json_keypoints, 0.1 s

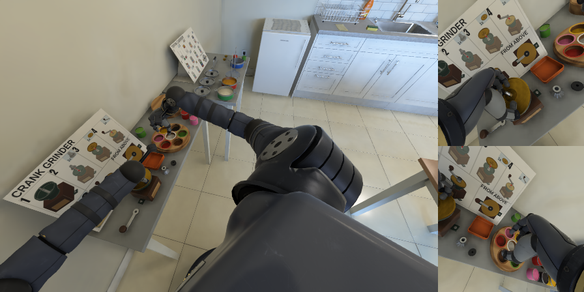R 605 -324 190, 0 0 -100, 95 30 0, 27, tips 15 17 124, 15 76 126, 7 43 74, -10 40 66, -21 40 59. L 553 -123 113, 3 -13 -99, -98 -18 0, 23, tips 16 -20 107, 17 -73 108, 6 -44 74, -10 -41 66, -21 -39 60. Base. Camera 95 -61 730, 37 -50 -78, -80 -59 0
{"right": {"points": [604.8, -323.4, 310.5, 582.2, -330.7, 190.5, 627.3, -316.5, 190.4], "thumb": [14.6, 17.4, 124.4], "index": [15.0, 76.3, 125.8], "middle": [6.6, 43.1, 73.7], "ring": [-9.7, 40.0, 65.5], "little": [-21.0, 39.5, 59.4]}, "left": {"points": [549.7, -107.4, 232.2, 531.6, -127.2, 113.3, 574.2, -119.4, 113.4], "thumb": [16.3, -19.8, 106.6], "index": [16.6, -72.8, 107.7], "middle": [6.3, -43.6, 74.4], "ring": [-9.7, -40.5, 65.7], "little": [-20.9, -38.8, 59.9]}, "base": [0.0, 0.0, 0.000]}

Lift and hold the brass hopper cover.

{"right": {"points": [604.9, -323.2, 310.6, 582.4, -330.6, 190.6, 627.4, -316.3, 190.6], "thumb": [14.7, 17.8, 124.5], "middle": [6.6, 43.1, 73.8], "ring": [-9.8, 40.1, 65.7], "little": [-20.7, 39.5, 59.4]}, "left": {"points": [549.2, -106.8, 228.7, 533.5, -126.3, 109.7, 571.7, -119.2, 109.9], "thumb": [16.3, -21.7, 106.7], "index": [17.2, -67.8, 107.7], "middle": [6.4, -43.1, 74.5], "ring": [-9.7, -40.5, 65.1], "little": [-20.7, -38.8, 59.5]}, "base": [-0.2, 0.0, 0.000]}
